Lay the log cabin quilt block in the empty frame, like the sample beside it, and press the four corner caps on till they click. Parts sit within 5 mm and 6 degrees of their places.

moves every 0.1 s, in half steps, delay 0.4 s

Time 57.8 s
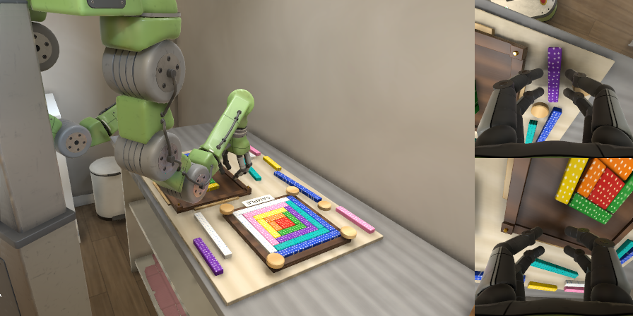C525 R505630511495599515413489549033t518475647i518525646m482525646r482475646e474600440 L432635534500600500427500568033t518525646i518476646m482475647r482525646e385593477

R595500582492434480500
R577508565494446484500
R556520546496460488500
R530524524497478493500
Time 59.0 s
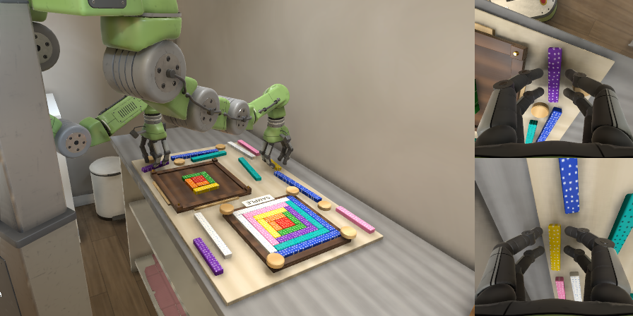C525 R544635543511599505410512458034t518475647i518525646m482525646r482475646e496570474 L432635534500600500427500568033t518525646i518476646m482475647r482525646e384593477

Rt500505500i500495500r500505500 Lt500495500i500504500m500504500r500496500
Rt500505500i500495500m500496500r500505500 Lt500496500i500504500m500504500r500496500
Rt500502499i500497499m500497499r500504499 Lm500504500
Rt500505498i500490497m500491497r500509497 Lt500498499i500504499m500504499r500496499
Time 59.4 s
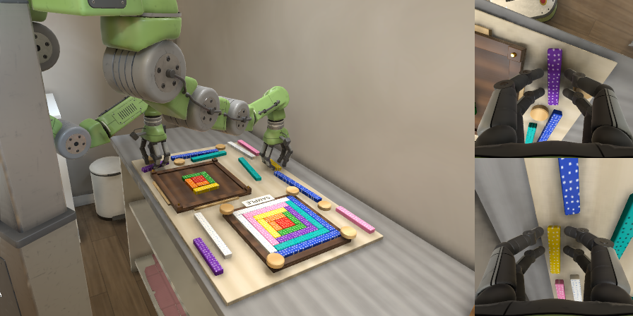C525 R544638543511599505410512459028t518478647i518523646m482522646r482478646e496570474 L432638534500600500427500568028t518522646i518478646m482478646r482522646e384594476

R499498497t500509496i500484494m500485494r500514494 L499498497t500494497i500511496m500510496r500490496
R499484497t500510496i500483494m500484494r500515494 L499488497t500490495i500517493m500516493r500484493
R498466496i500485494 L498476499m500515494
R484454487 L498468499i500515494
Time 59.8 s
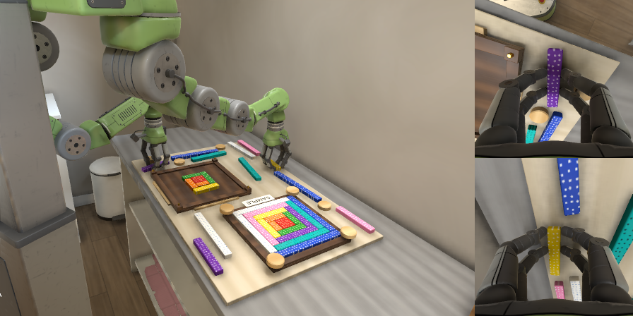C525 R544638543511599505410512459020t518483647i518518647m482518647r482483647e496570474 L432638534500600501427499569019t518517647i518482647m482481647r482517647e384595476

R464456474501498498500 L497466498
R435472453 L498472499
R409488435501496496500 L498480499
R391498421501496496500
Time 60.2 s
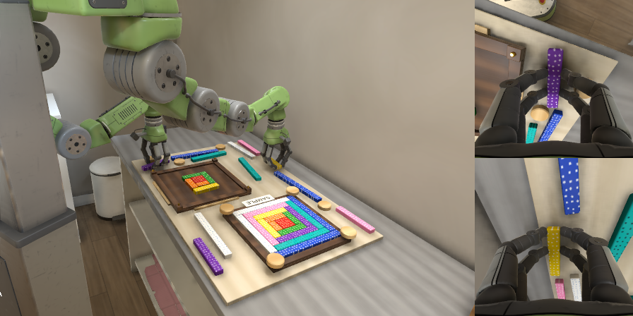C525 R544636543511599506410512459016t518483646i518516646m482516646r482484646e496571474 L432636534500600500427500569017t518517646i518484646m482483646r482516646e384594476

R385500417501496496500
R385500417499496497500
R384502418499496497500
R384502418499496497500
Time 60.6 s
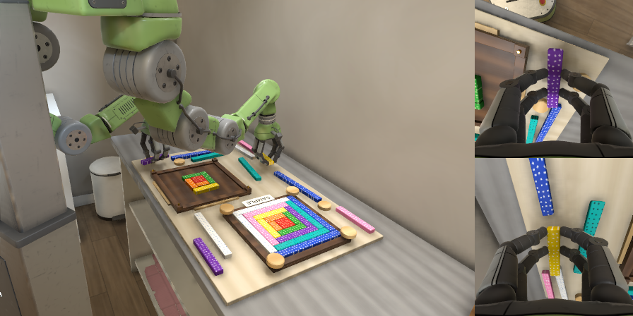C525 R535630537512599507410514458016t518483646i518516646m482516646r482484646e487583464 L432631534500600500427500568016t518516646i518484646m482483646r482516646e385591477

R385502417499496497500
R385502417499496497500
R385502417501496496500
R385502417501496496500
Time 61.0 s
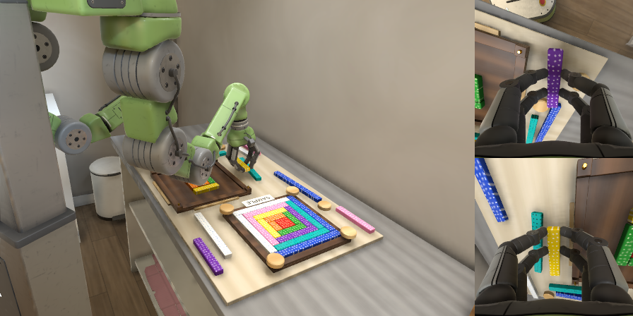C525 R510630519516598509413519455016t518483646i518516646m482516646r482484646e472596446 L432631534500600500427500568016t518516646i518484646m482483646r482516646e385590477

R391502421
R411506434500498500500
R437510454500498500500
R464514474 L501498498
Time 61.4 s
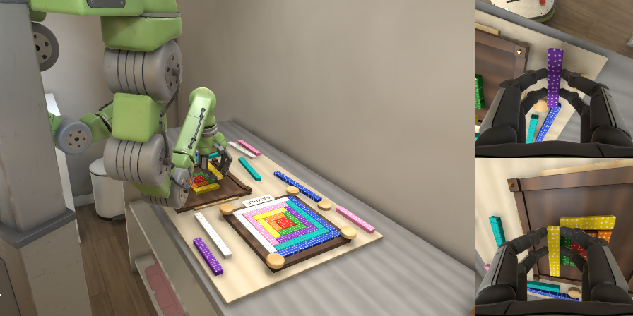C525 R486630502519597511415522453016t518483646i518516646m482516646r482484646e461602427 L432631534500600500427500568016t518516646i518484646m482483646r482516646e385591477

R485512490
hold
hold
hold
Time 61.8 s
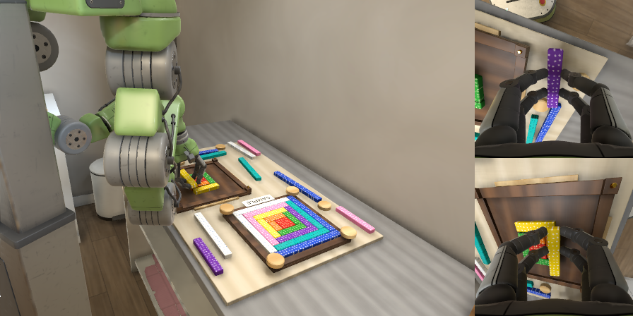C525 R468630489521597513416525452016t518483646i518516646m482516646r482484646e458603412 L432631534500600500427500568016t518516646i518484646m482483646r482516646e385591477

R498506499t500507498i500489496m500489496r500511496
R500514500499498497500t500502499i500496499m500496499r500504499 L498498499
R503514502t500499500i500501500m500501500r500499500
R505508503t500499500i500501500m500501500r500499500
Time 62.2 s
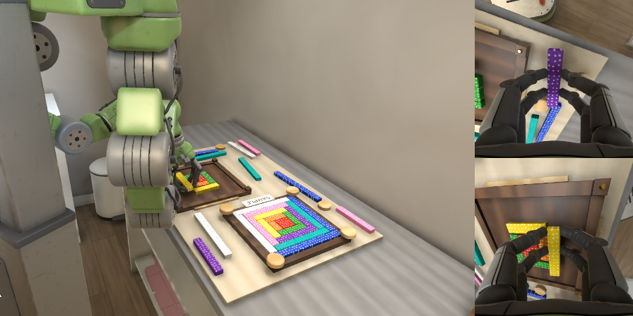C525 R467632488521597512416524452016t518483646i518516646m482516646r482484646e458603411 L432631534500600500427500569016t518516646i518484646m482483646r482516646e385590477

R504504501t500498500i500502500m500502500r500498500 L499494497
R501498498t500498500i500502500m500502500r500498500 L502490497
R499482497t500495500i500506500m500505500r500494500e500502500 L514488490497504498500e505482503
R499466497m500505500r500494500e499502504 L531490482493508496500e510478507
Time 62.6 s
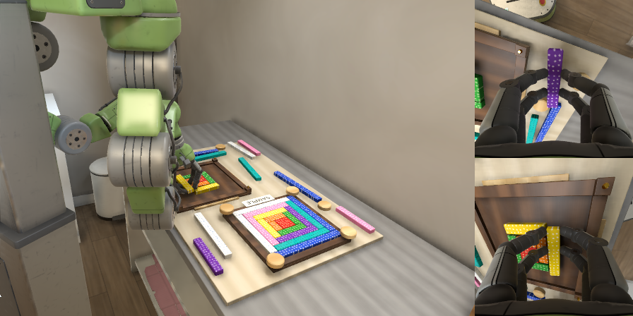C525 R467634488522597512417525451019t518482646i518517646m482517646r482483646e458604411 L432630534500600500427500568016t518516646i518484646m482483646r482516646e385590477

R503456499499500504500t500496500m500504500 L563492467488514492500
R508460496496502507500i500502500m500503500 L589496456483522489500
R515472491491502513500 L607500446480526487500
R520488487489500517500i500501500 L608502445481526485500
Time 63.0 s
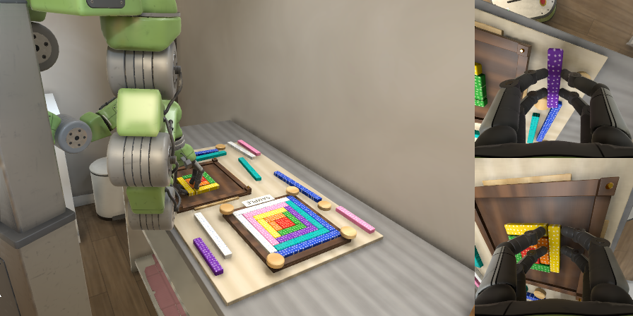C525 R468634489522597512417525451025t518479646i518520646m482520646r482480646e458605411 L433629534500600500428500569016t518516646i518484646m482483646r482516646e385589478

R523498487488500521500 L590508451484522485500
R523500487488500521500 L564514465489516488500
R519498489491500518500 L534516482493508493500
R513498492494500513500 L513514492
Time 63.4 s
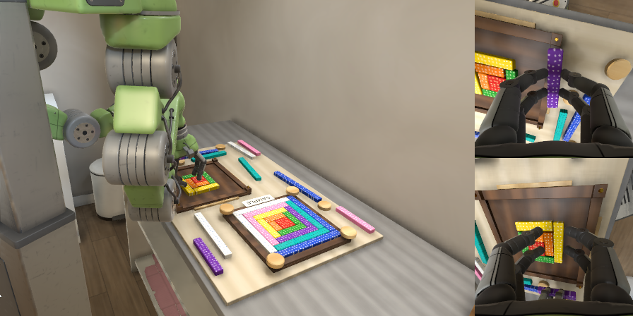C525 R468626488519598511416521451033t518475646i518524646m482524646r482475646e458600413 L447628527505599491436510576016t518516646i518484646m482483646r482516646e392587482

R506498494
L498502499
Re498476492 Le494492498
hold
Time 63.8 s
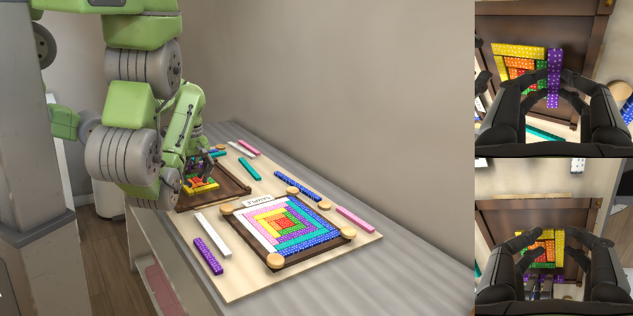C525 R473626486504600502414505450033t518475646i518525646m482525646r482475646e458593414 L464631518510597480449523583016t518516646i518484646m482483646r482516646e399589484

R498500499500500500500
hold
hold
L497506498e502514501
